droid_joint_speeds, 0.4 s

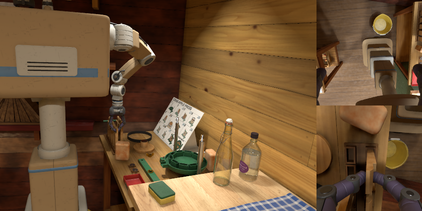R joints 74 41 -123 92 -47 -13 48, 328 -328 948, 0 1 -100, -3 100 1, 4, tips 0 -10 146, 0 10 146. L joints 157 -10 -146 69 -54 84 -109, 391 123 1493, 0 0 -100, 0 -100 0, 126, tips 0 75 146, 0 -74 147. Torso joints 757. Base. Camera -1060 -61 1476, 91 -34 -25, -33 -94 6

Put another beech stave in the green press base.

[0.24, 0.09, -0.04, 0.28, -0.15, 0.01, 0.15, 1.00, 0.000, 0.000, 0.000, 0.000, 0.000, 0.000, 0.00, 0.01, 0.02, 0.01, -0.01, -0.02, 0.00, 0.00, 0.000, 0.000, 0.000, 0.000, 0.000, 0.000, 0.003, 0.000, 0.000, 0.000]
